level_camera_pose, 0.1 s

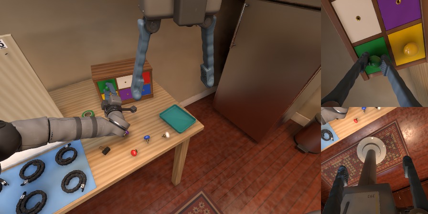R 24 175 238, 0 100 0, 96 0 27, 124. L -260 480 622, -37 -1 93, -47 87 -17, 24. Camera 1430, 0 70 71, 100 0 0
R506544310500600500596500527124 L435620405463499593453587483024

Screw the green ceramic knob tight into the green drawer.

L435620405464499593426562472018
